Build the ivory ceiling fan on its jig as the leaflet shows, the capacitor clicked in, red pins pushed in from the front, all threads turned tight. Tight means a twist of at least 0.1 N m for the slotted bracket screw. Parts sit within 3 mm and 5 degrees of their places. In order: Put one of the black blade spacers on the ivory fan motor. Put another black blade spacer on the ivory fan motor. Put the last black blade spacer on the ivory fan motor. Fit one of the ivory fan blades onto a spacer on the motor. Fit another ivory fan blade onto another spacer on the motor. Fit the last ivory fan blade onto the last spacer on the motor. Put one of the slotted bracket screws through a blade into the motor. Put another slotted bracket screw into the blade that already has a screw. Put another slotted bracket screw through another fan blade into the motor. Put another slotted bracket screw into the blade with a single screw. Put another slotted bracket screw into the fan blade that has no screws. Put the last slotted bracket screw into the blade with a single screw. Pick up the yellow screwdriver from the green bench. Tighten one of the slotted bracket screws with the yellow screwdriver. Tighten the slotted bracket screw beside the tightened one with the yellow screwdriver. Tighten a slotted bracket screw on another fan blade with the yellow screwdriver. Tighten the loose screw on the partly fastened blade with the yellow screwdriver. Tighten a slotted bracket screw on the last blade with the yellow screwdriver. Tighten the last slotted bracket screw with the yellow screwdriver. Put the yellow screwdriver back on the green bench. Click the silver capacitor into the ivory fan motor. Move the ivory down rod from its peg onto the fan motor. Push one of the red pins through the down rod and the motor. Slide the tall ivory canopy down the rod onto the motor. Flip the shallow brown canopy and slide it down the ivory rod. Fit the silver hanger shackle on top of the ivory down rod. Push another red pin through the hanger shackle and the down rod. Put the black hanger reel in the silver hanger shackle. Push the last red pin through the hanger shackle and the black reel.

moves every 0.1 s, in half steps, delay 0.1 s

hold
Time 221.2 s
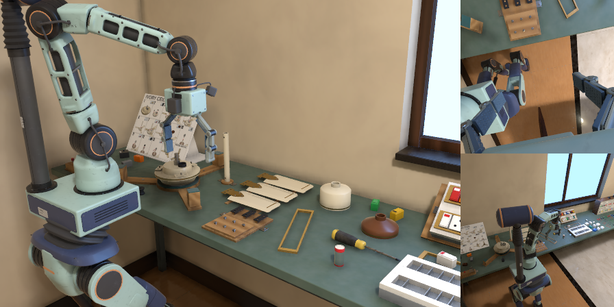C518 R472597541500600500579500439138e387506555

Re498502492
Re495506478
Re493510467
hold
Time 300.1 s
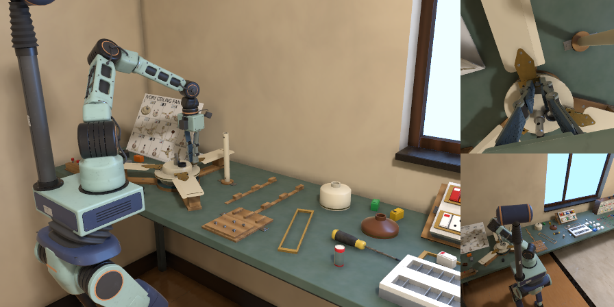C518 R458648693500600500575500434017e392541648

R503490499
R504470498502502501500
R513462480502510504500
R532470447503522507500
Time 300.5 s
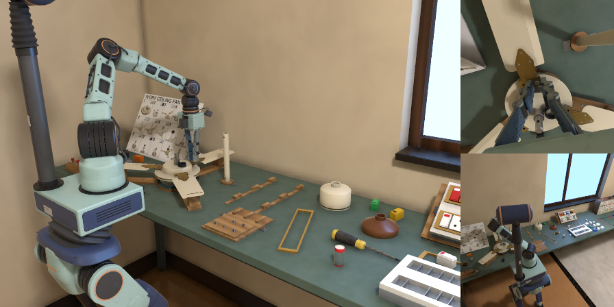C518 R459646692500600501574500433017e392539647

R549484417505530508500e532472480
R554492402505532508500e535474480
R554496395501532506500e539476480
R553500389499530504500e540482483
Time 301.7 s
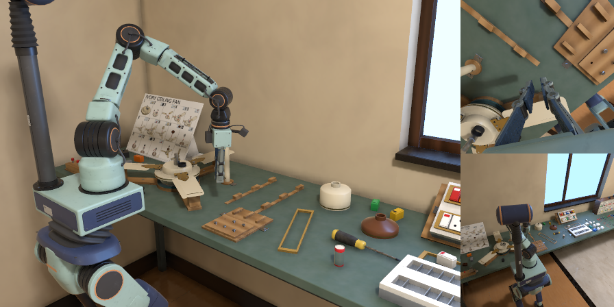C518 R490645623495600505515506401017e423530635

R535522384495528497500e563514488
R533524383493528496500e565518485
R529524393493528496500e560520484
R524522408494528494500e553520489
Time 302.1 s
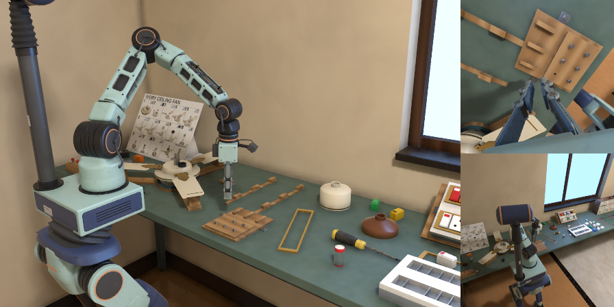C518 R498651597497600503494502400017e438533631

R515524433494524494500e540518493
R507530467e527516499
R503528492497504498500
hold
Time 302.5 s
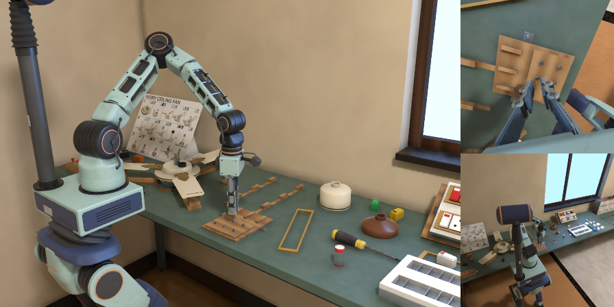C518 R501657585500600500480500402017e445537631

R499502502
hold
hold
R502512501
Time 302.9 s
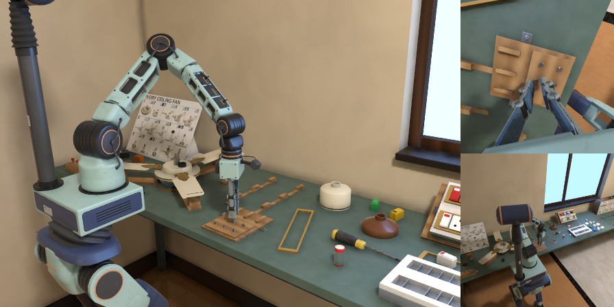C518 R501658585501600499480500402017e445537631

R502522501502500501500
R502526501
R500522500
R500512500501498498500
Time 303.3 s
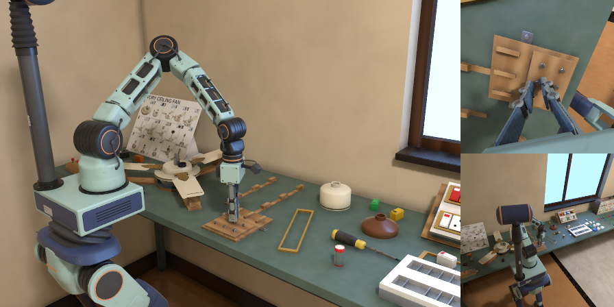C518 R501662585500600500480500402017e448539631

hold
R500500500500500500500
hold
R500500500500500500491
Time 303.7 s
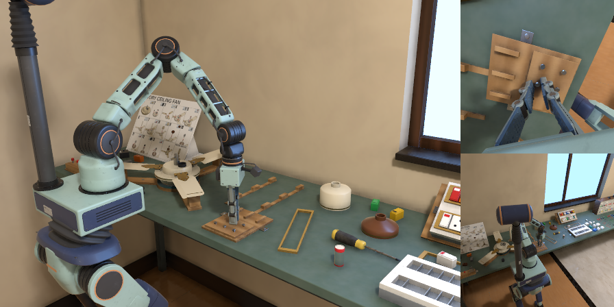C518 R501663585501600500480501402017e448539630

hold
hold
hold
hold
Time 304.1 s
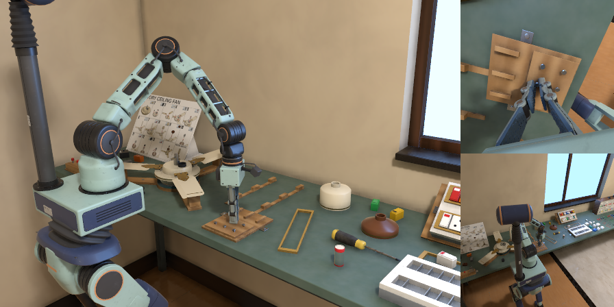C518 R501663585501600501480501402010e448539630

R500500500500500500497
R500492500
R500480500
R500474500
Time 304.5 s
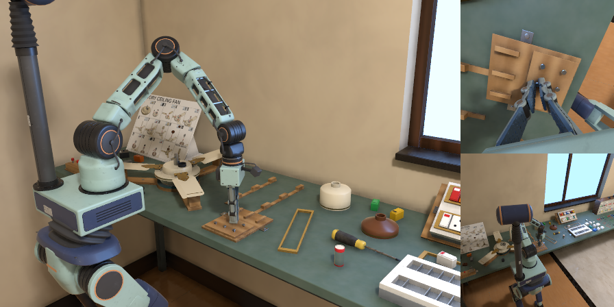C518 R501662585501600501480501402010e447538630

R500472500
R500480500e488496504
R500490500
hold
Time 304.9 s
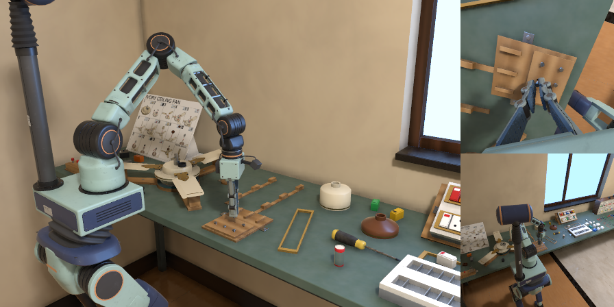C518 R501657585501600500480501402010e444536630

hold
hold
R495494523499490502500
R487488549499478504500
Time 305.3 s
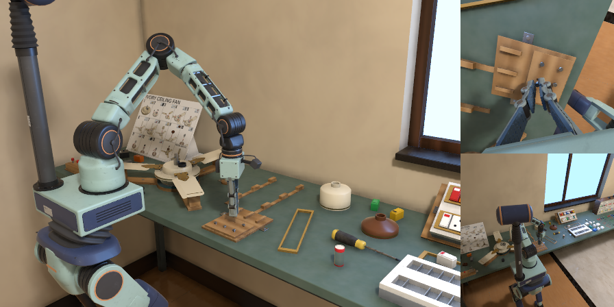C518 R501657585501600500481501402010e444536630

R477484578499472504500
R470480597498472503500e429486528
R464478610499472502500e421488530
R462478616501472503500e423488524
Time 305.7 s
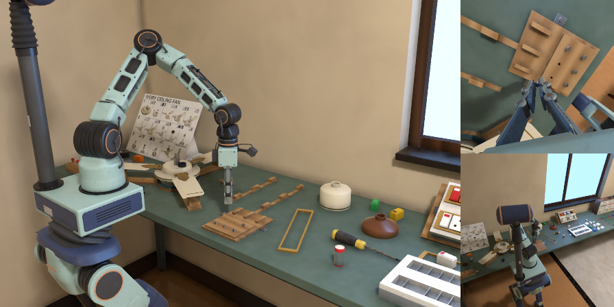C518 R495652604498600499502499400010e433534635

R460478617502472504500e427490517
R458478616502472504500e429492513
R456478615502474501500e434494510
R456480615502474501500e439496506
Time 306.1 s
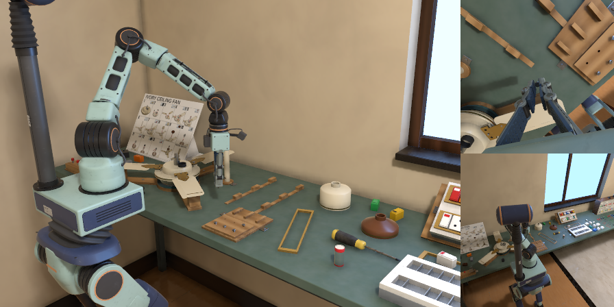C518 R485647633497600499526500403010e412531640

R455480614502474501500e446500506
R453480613502476501500e451502506
R452480614503476502500e456504505
R449480615503474502500e461508505
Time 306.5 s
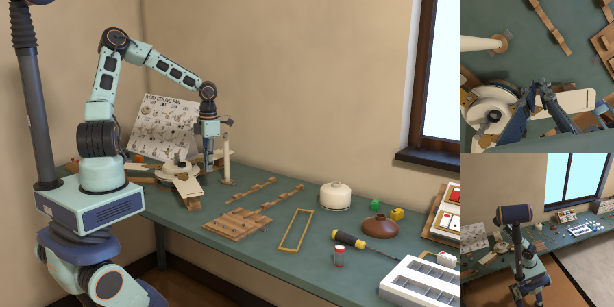C518 R475643655496600499542500409010e403532641

R450482610503474499500e464510508
R447484611503472499500e466512509
R445488610504472498500e472514510
R443494606504472498500e472518513
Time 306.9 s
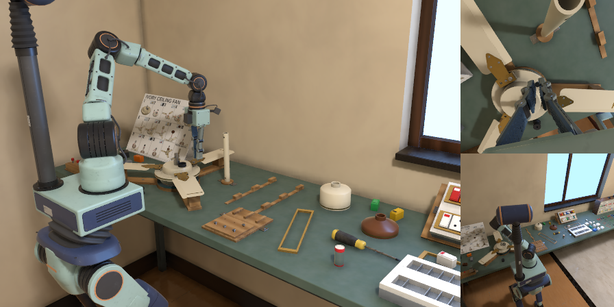C518 R462639683498600499562501421010e393535643

R450506587504472498500e479520515
R460520569504474498500
R478530541502484497500
R493534514501494498500
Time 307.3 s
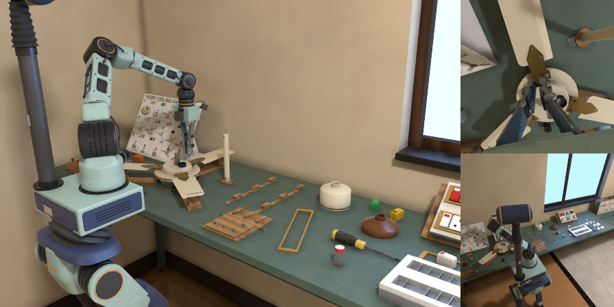C518 R453641698499600500574500433010e389539646

R499522502
hold
hold
hold
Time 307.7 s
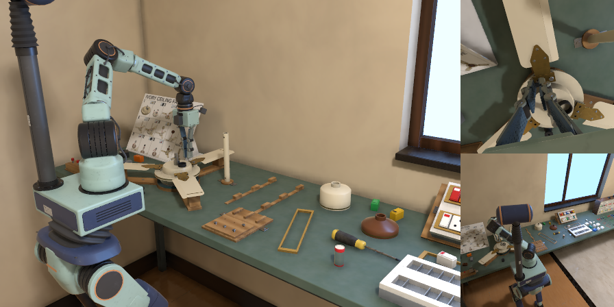C518 R453645698500600500575500434010e389541648

hold
R501504498
R501510498
R501512498
R501512498502500501500
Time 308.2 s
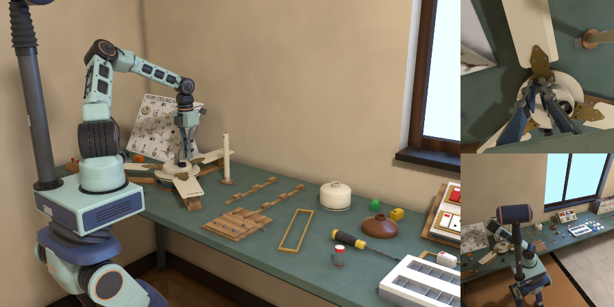C518 R453646698500600500575500434010e389541648

R500512500
R500510500501500498500
R500510500
R500506500
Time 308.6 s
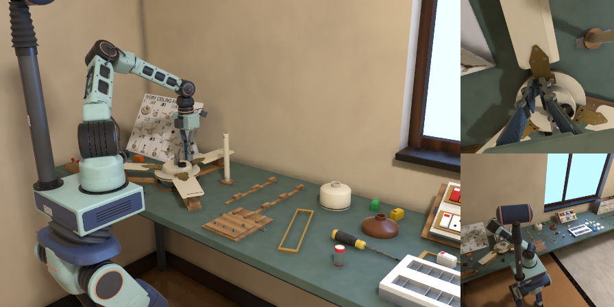C518 R453649698500600501575500434010e389542648

R500500500
hold
hold
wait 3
R500500500500500500507
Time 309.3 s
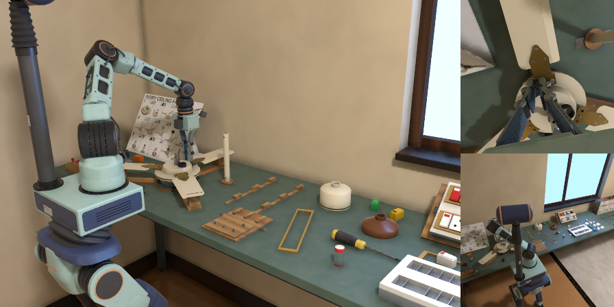C518 R453649698500600501575500434010e390542648

hold
hold
hold
R503498499
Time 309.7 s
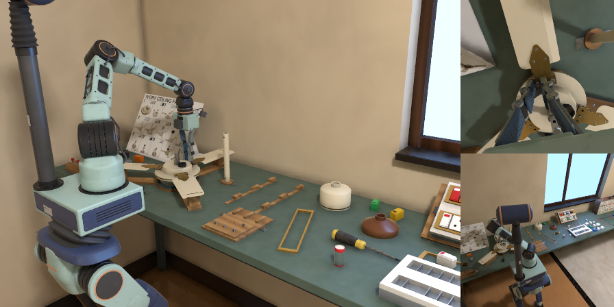C518 R453649698500600501575500434016e389542648

R502478497
R505458492
R525458461502500501503
R546470430502502501500e517462473
